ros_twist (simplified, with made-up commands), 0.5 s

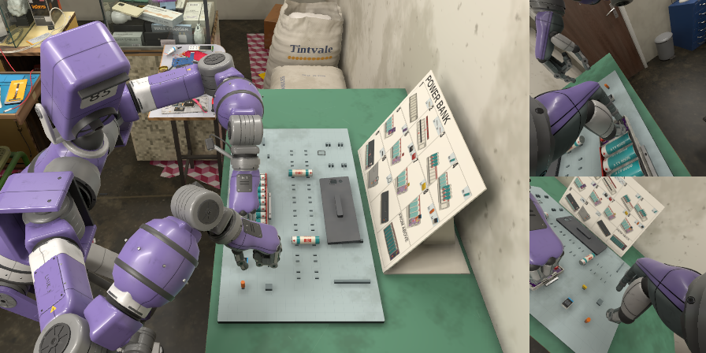R 488 -248 112, 0 0 -100, 98 18 0, 25, tips 15 19 124, 15 74 125, 6 43 74, -10 40 66. L 442 -88 45, -1 1 -100, -1 100 1, 3, tips 15 -34 124, 16 -58 126, 7 -45 65, -10 -42 58. Base. Camera 509 -857 911, -1 73 -68, 100 0 -1

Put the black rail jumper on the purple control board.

right_twist: {linear: {x: 0.000, y: 0.000, z: 0.000}, angular: {x: 0.00, y: 0.00, z: 0.00}}
right_gripper: {position: 0.025}
right_thumb: {thumb_x: 0.000, thumb_y: 0.000, thumb_z: 0.000}
right_index: {index_x: 0.000, index_y: 0.000, index_z: 0.000}
right_middle: {middle_x: 0.000, middle_y: 0.000, middle_z: 0.000}
right_ring: {ring_x: 0.000, ring_y: 0.000, ring_z: 0.000}
left_twist: {linear: {x: 0.002, y: 0.000, z: -0.009}, angular: {x: 0.00, y: -0.02, z: 0.03}}
left_gripper: {position: 0.000}
left_thumb: {thumb_x: 0.000, thumb_y: 0.000, thumb_z: 0.000}
left_index: {index_x: 0.000, index_y: -0.003, index_z: 0.000}
left_middle: {middle_x: 0.000, middle_y: 0.000, middle_z: 0.000}
left_ring: {ring_x: 0.000, ring_y: 0.000, ring_z: 0.000}
cmd_vel: {linear: {x: 0.000, y: 0.000}, angular: {z: 0.000}}
